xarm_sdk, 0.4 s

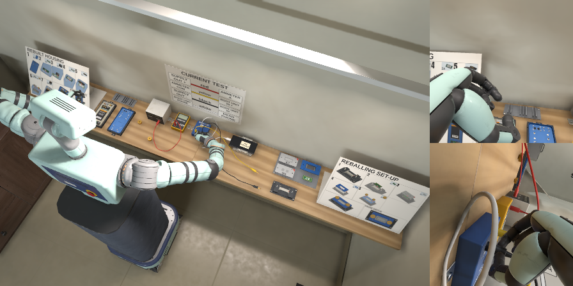R 512 -245 41, 83 24 -51, -24 97 7, 0, tips 12 29 90, 15 47 92, 6 38 53. L 339 324 263, 39 -57 -72, -86 -51 -6, 14, tips 14 -21 91, 14 -58 92, 5 -36 62. Base. Camera -303 -631 1592, 44 17 -88, 37 -93 1
right.set_servo_cartesian([512.3, -245.0, 40.6, 172.2, 58.9, -173.0])
right.set_gripper_position(5)
right.move_thumb(12.1, 29.3, 89.8)
right.move_index(15.4, 47.2, 91.6)
right.move_middle(5.6, 37.7, 52.7)
left.set_servo_cartesian([338.9, 324.3, 263.2, -175.4, -43.5, -62.1])
left.set_gripper_position(147)
left.move_thumb(13.9, -20.9, 90.8)
left.move_index(14.2, -58.5, 91.6)
left.move_middle(5.2, -36.4, 62.5)
base.move(0.0, 0.0, 0.0)

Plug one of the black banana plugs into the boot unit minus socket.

right.set_servo_cartesian([511.5, -245.2, 38.4, 172.7, 58.8, -172.5])
right.set_gripper_position(0)
right.move_thumb(12.9, 35.5, 86.7)
right.move_index(16.4, 41.2, 88.6)
right.move_middle(5.6, 37.7, 52.6)
left.set_servo_cartesian([341.2, 307.9, 255.5, -175.5, -43.4, -62.0])
left.set_gripper_position(97)
left.move_thumb(13.9, -24.9, 89.8)
left.move_index(14.2, -54.5, 90.6)
left.move_middle(5.2, -36.4, 61.5)
base.move(-0.1, 0.2, 0.0)
